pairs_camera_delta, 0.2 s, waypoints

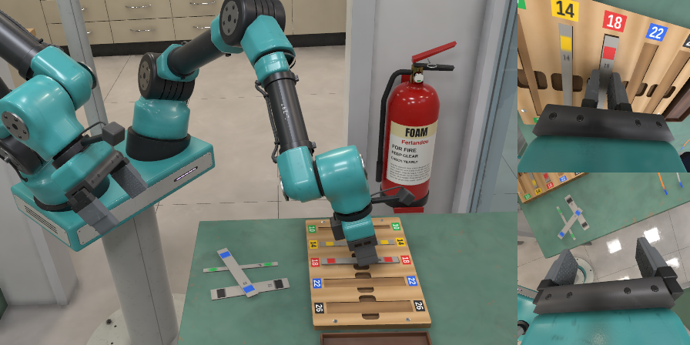R -216 50 861, 62 74 25, -24 49 -84, 94. L 207 157 1057, 31 84 45, -2 48 -88, 17. Camera 752, -6 -83 -55

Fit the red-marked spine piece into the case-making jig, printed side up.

L: position x=+2 y=+1 z=+1 rotation rx=+0.3 ry=+0.1 rz=-0.2 grip=-17
